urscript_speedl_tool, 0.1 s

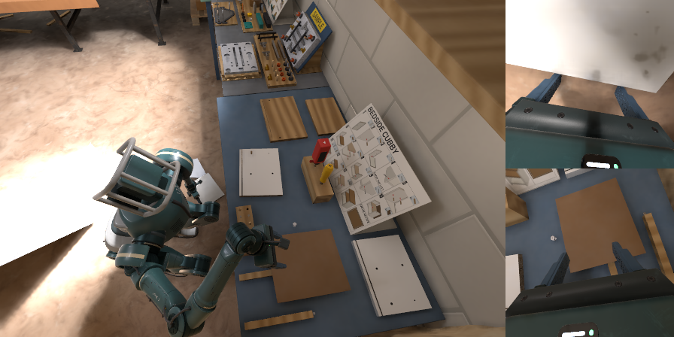R 93 767 174, 57 82 3, 7 -1 -100, 80. L -438 1693 797, 0 100 1, 61 0 -79, 100. Base. Camera 1712, 1 85 53, 100 -1 0

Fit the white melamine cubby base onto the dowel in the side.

speedl(in_tool([0.000, 0.000, 0.000, 0.00, 0.00, 0.00]), a=5) # right
rq_move(70) # right
speedl(in_tool([0.065, 0.012, 0.002, 0.00, 0.00, 0.00]), a=5) # left
rq_move(23) # left
set_base([0.000, 0.000, 0.00])
